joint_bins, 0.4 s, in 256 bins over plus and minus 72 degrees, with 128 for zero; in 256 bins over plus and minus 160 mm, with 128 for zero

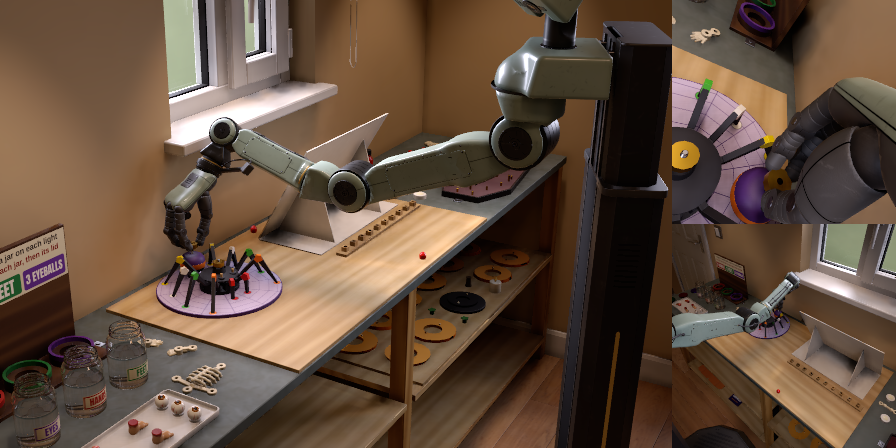R joints 22 60 48 34 -92 -60, 806 -162 107, -1 2 -100, 71 70 0, 17, tips 19 36 148, 31 71 150, 7 73 150, -14 51 67. Torso joints 479. Base. Camera 281 1857 979, 9 -92 -37, -100 -10 1

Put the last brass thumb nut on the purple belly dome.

128 128 127 128 129 127 5 128 128 128 128 129 129 128 128 128 128 128 128 128 128 128 128
